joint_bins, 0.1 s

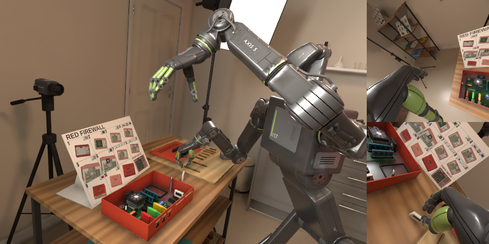R joints 5 23 -7 130 5 -100 32, 410 -268 79, -2 -2 -100, 95 -30 -2, 11, tips 16 34 123, 23 59 124, 6 61 124, -10 40 65, -21 39 59. L joints 111 23 -69 72 71 -98 45, 578 121 478, 0 0 -100, -100 0 0, 96, tips 15 12 123, 21 -106 124, 4 -106 125, -13 -107 122, -28 -104 102. Torso joints 442. Base. Camera 708 723 568, -25 -93 -25, -97 23 11

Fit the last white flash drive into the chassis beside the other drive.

128 128 127 128 126 128 129 48 128 128 128 128 128 128 128 128 128 128 128 128 128 128 128 128 128 128 128 128 128 128 255 128 128 128 128 128 128 128 128 128 128 128 128 128 128 128 128 128 128 128
